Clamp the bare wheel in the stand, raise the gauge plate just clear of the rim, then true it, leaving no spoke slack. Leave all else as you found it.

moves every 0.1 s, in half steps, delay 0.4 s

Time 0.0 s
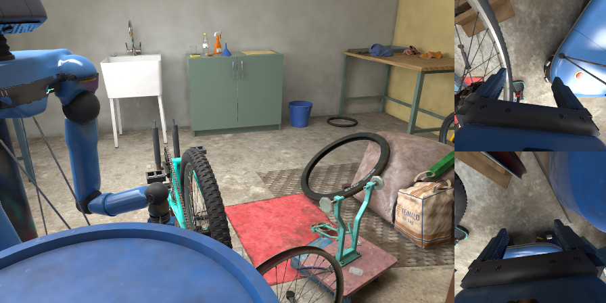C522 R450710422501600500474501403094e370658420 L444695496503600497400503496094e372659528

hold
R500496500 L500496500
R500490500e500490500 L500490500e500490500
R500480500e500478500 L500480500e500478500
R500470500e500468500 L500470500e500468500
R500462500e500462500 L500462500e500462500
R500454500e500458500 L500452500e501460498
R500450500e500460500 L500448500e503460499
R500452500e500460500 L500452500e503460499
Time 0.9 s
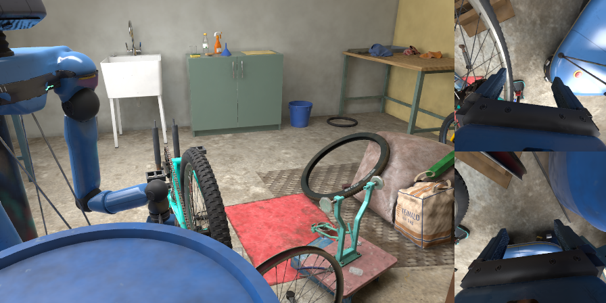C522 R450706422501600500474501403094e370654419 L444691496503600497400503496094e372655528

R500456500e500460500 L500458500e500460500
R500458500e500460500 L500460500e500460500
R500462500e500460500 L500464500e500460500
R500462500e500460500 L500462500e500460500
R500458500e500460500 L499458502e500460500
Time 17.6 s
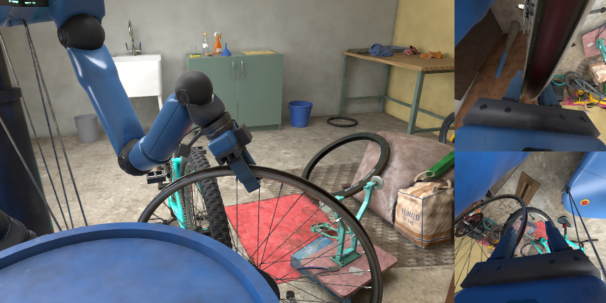C522 R412643409552581526416543534060e308600426 L516585412552585489521500598033e441588460

B458488486
L482480508 B453486484
B455487485
B465490488
B480494492
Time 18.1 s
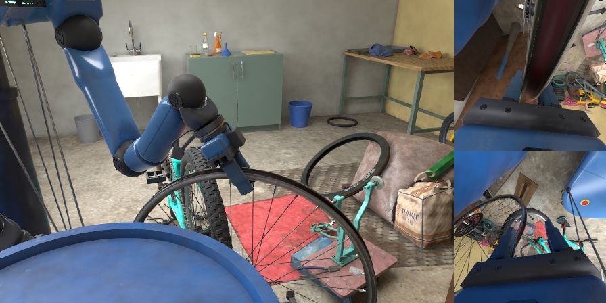C522 R403644412552582525417542536060e296600433 L507586412552584488523500597033e429588463

hold
B497501498
B492501497
B486501494
B481502492
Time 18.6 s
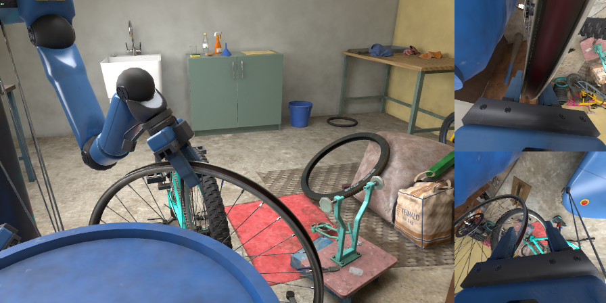C522 R382643419554581522419543540060e279600443 L485584416551585486527500596033e415588467

B475502490
B471503489
B467503487
B463504484
B459504482
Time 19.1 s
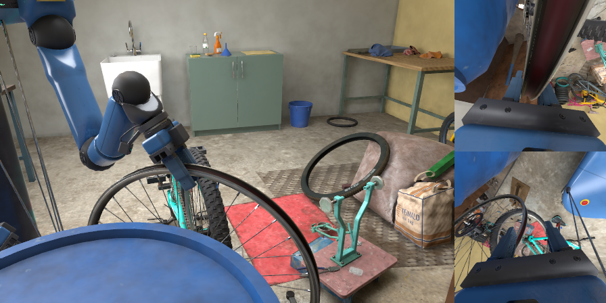C522 R377643423554581521420543541060e274600451 L480585417551585484529500596033e409588472

B455505481
B451505480
B447506478
B444507476
B441507475
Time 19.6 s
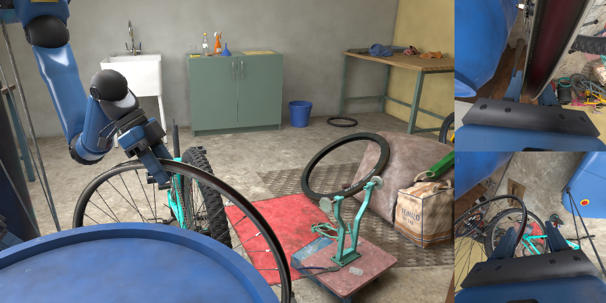C522 R361643437555581518422543546060e259600471 L465585425550585481535500594033e396588485

B438507474
B436507474
B434508473
B432508471
B430508470
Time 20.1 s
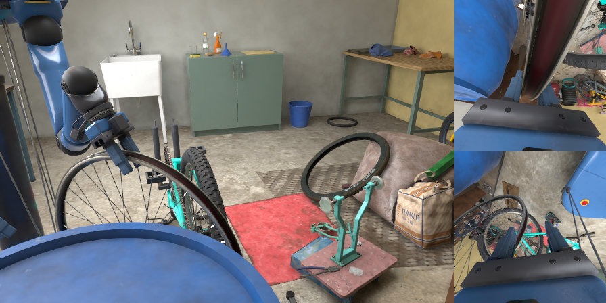C522 R339643460557581513427543553060e240600504 L441585438548585477543500590033e377588505

B429508471
B428508470
B428508470
B428509470
B428509470
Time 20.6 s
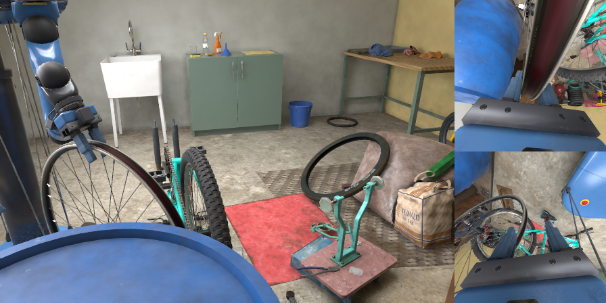C522 R315643490558581506433543561060e221600546 L414585457545585472553500585033e358588531

B428509469
B429508470
B431508471
B432508472
B433508472
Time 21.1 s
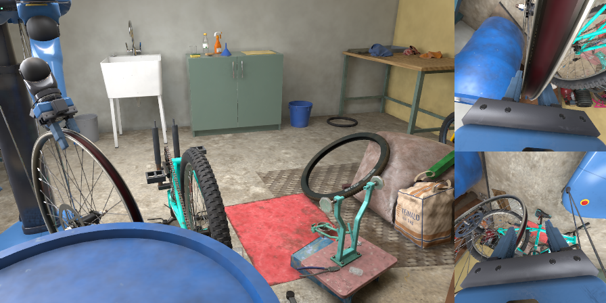C522 R293643525558581499441543568060e206600592 L387585481542585467562500578033e340588561

B436507473
B438507474
B441507475
B444506476
B447505478
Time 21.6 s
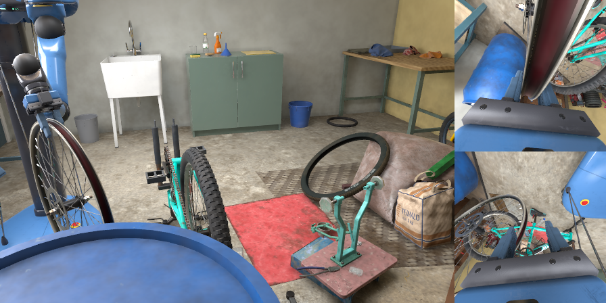C522 R276643561558581493449543574060e198600635 L365585506538585462571500571033e327588590

B451505480
B455505481
B458505482
B463504484
B467503487
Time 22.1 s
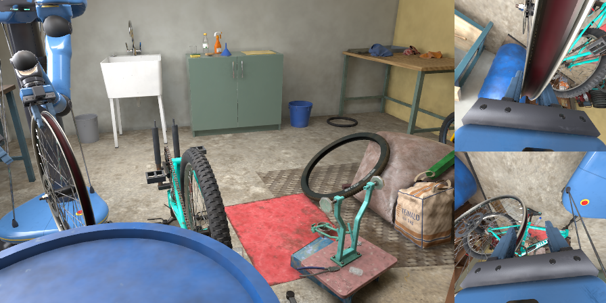C522 R266643591557581488456543579060e194600672 L349585529534585459577500564033e319588615

B472503489
B476502490
B481502492
B486501494
B491501496
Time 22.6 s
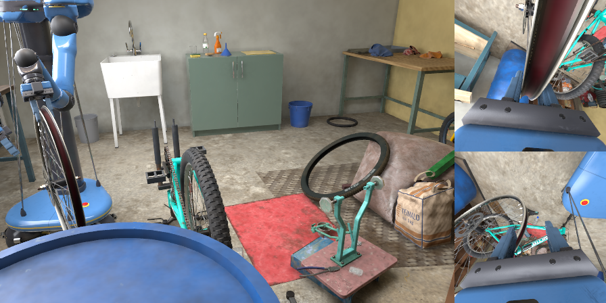C522 R260643612556581484461543581060e194600695 L339585545531585457581500559033e315588631

B495500498
B497500499
B495500500
B490500500
B485500501
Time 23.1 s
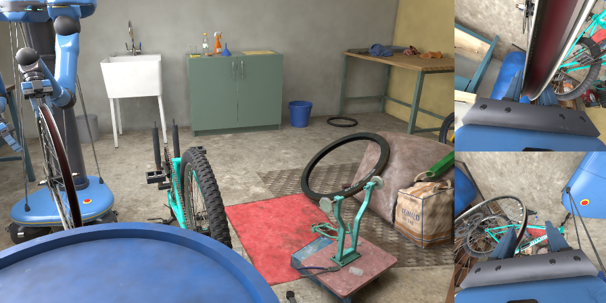C522 R258643620556581483463543582060e194600704 L336585551530585456582500557033e314588637

B480500501
B475500500
B471500500
B467500501
B463500501
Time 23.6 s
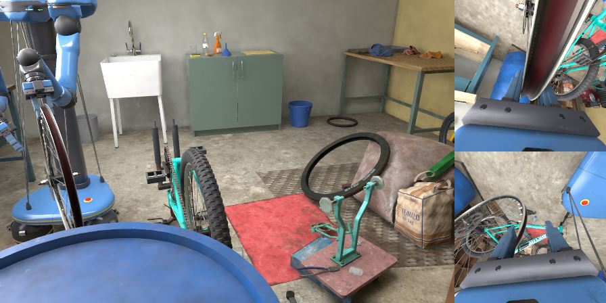C522 R258643625556581483462543582060e193600710 L336585556530585456582500557033e314588644

B459499501
B455499501
B451500501
B448500501
B444500501
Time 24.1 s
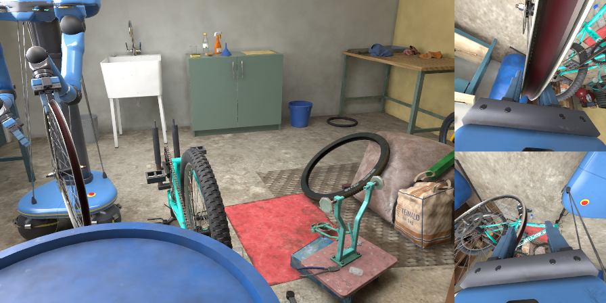C522 R257643643556581483462543582060e192600729 L335585574530585456582500557033e313588663

B441500501
B439499501
B436499501
B434499501
B432500501
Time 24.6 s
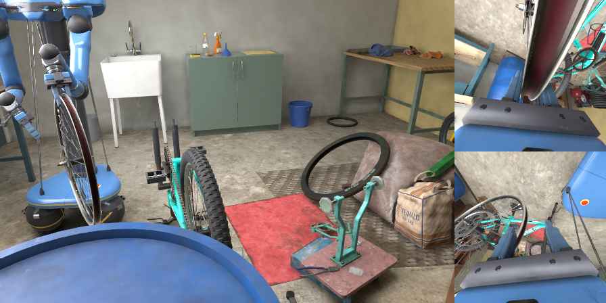C522 R255643672556581483462543582060e190600759 L334585604530585456582500557033e311588693

B430500502
B429500502
B429499501
B427499501
B426499501
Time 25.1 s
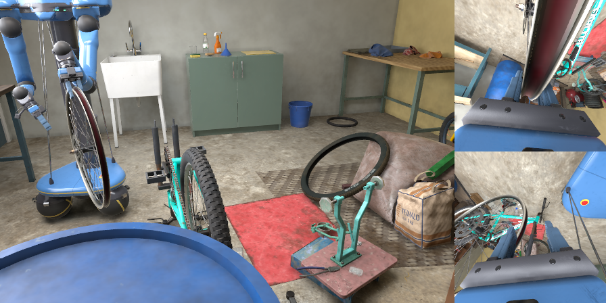C522 R253643709556581484462543582060e188600796 L331585641531585457582500558033e309588731

B427499501
B428500502
B428500502
B428500501
B430499501
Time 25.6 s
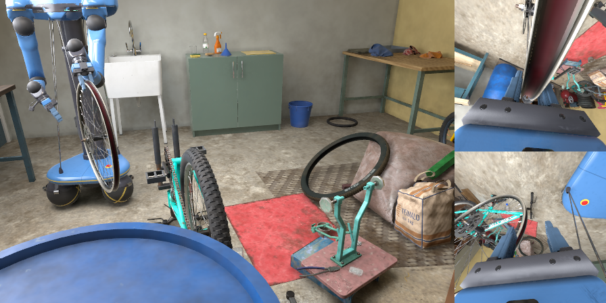C522 R250643750556581484461543582060e184600836 L329585682531585457581500558033e306588772

B432499501
B433499501
B435500501
B438500502
B441500502
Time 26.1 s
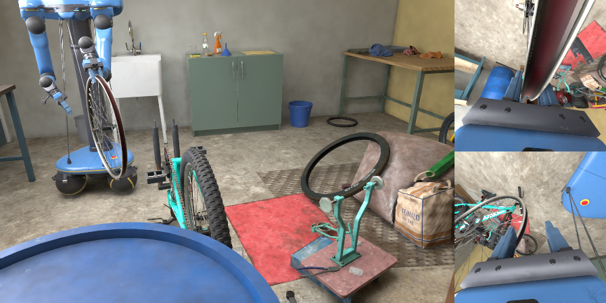C522 R248643789556581484461543581060e181600875 L327585722531585457581500559033e303588811

B443499501
B446499500
B450500501
B454500501
B457500501
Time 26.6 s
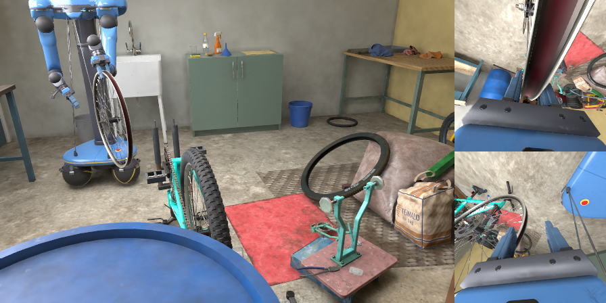C522 R245643824556581484460543581060e178600909 L325585758532585457581500559033e300588846

B461500501
B466500501
B470499500
B474499500
L497492501 B479500500
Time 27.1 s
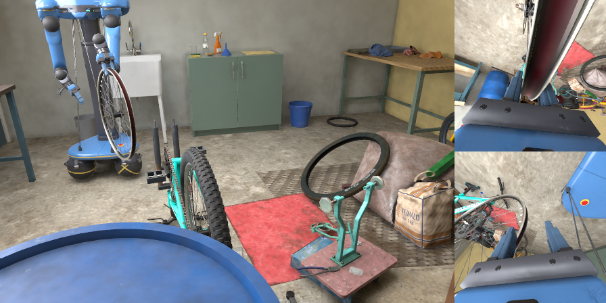C522 R243643851556581484460543581060e176600934 L323585784532585457580500559033e298588871

B483500501
B488500501
B493500500
hold
hold
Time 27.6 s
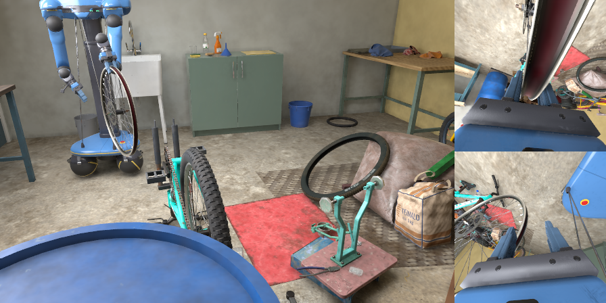C522 R242643865556581484460543581060e175600948 L321585799532585457580500559033e297588885

hold
hold
hold
hold
hold
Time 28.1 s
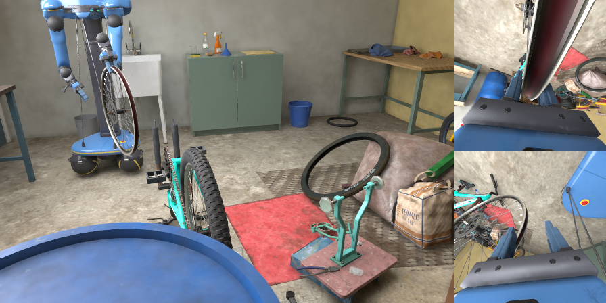C522 R242643868556581485460543581060e175600949 L321585801531585457580500559033e297588887

hold
hold
hold
hold
B500505502
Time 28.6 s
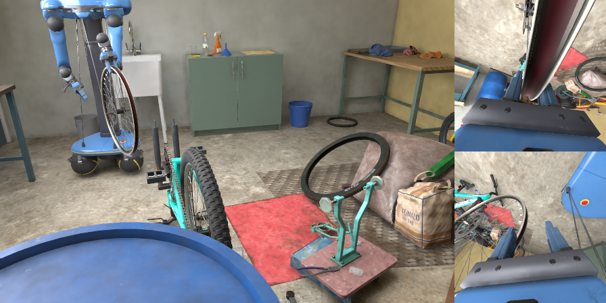C522 R242643868556581485460543581060e175600949 L321585801532585457580500559033e297588887

B500512505
B499520508
B499527510
B499535513
B498541516
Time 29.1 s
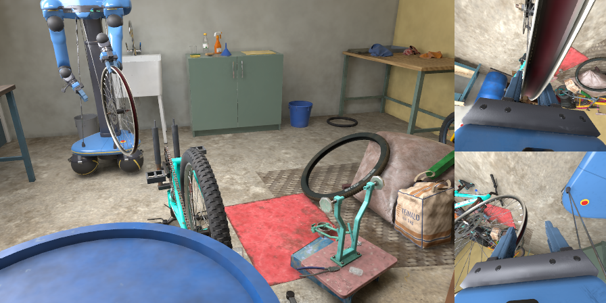C522 R243643868556581485460543581060e177600949 L323585802532585457580500560033e300588887

B497546518
B497550519
B498554521
B498557523
B497559523
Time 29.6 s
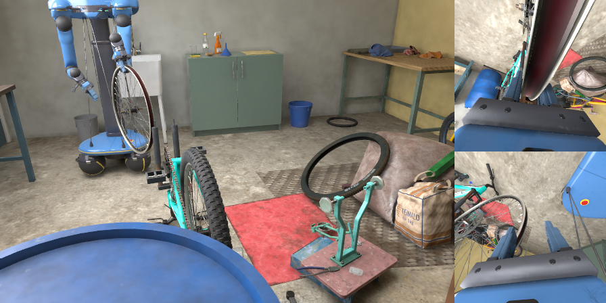C522 R266643871557581488456543579060e197600949 L349585809534585459577500564033e323588894

B496559523
B497559523
B497558523
B497555522
B497552520
